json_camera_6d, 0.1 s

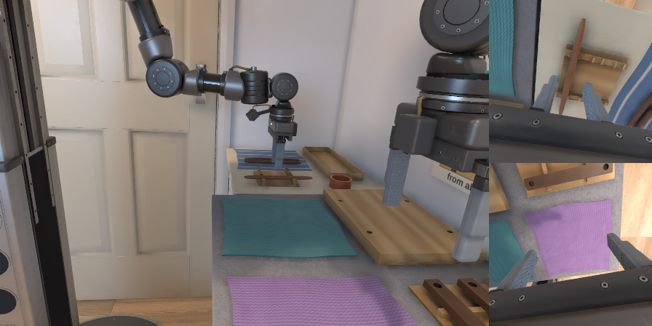R 200 61 354, -5 95 30, 15 31 -94, 110. L 93 -5 903, -5 95 30, -9 -31 95, 40. Base. Camera 335, 5 -95 -30
{"right": {"position": [0.200, 0.061, 0.354], "rotation": [0.988, 0.004, 0.154, 0.145, 0.307, -0.941], "gripper": 0.110}, "left": {"position": [0.093, -0.005, 0.903], "rotation": [-0.994, -0.022, -0.105, -0.093, -0.307, 0.947], "gripper": 0.040}, "base": [0.000, 0.000, 0.000]}

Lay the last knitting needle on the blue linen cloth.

{"right": {"position": [0.200, 0.061, 0.353], "rotation": [0.988, 0.004, 0.154, 0.145, 0.307, -0.941], "gripper": 0.110}, "left": {"position": [0.100, 0.017, 0.910], "rotation": [-0.995, -0.024, -0.097, -0.085, -0.307, 0.948], "gripper": 0.032}, "base": [0.000, 0.000, 0.000]}
